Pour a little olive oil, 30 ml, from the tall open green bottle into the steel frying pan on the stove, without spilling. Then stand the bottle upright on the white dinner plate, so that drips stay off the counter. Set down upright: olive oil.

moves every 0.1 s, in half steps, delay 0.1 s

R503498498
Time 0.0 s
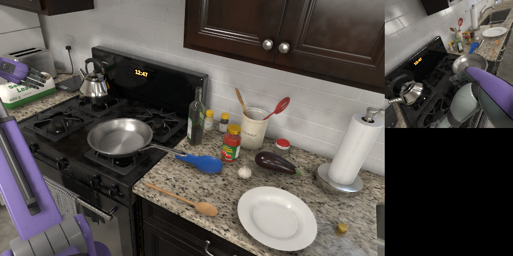C534 R352611495491558581596527492093t515490622i521603619m504605623r487605619l472601598e344589438

R516502500500502500500
R535508500497506499500
R558514501497510499500
R573520499496514498500
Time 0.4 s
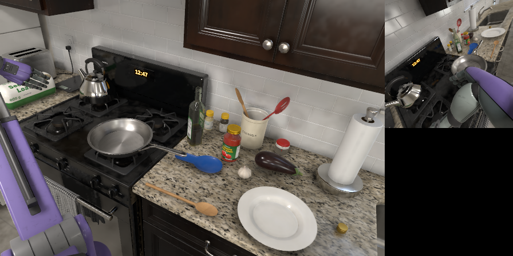C534 R356612496493559580596526489093t515490622i521603619m504605623r487605619l472601598e346589439

R588524500496518498500
R600528501494520497500
R608530502494520497500
R609532501494522497500
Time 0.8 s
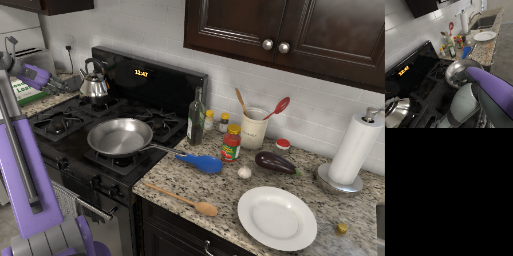C534 R375618496504562579594524477093t515490622i521603619m504605623r487605619l472602598e357593442

R609532501495522496500
R609532501494522494500
R612532502493522495500
R611532500494524497500
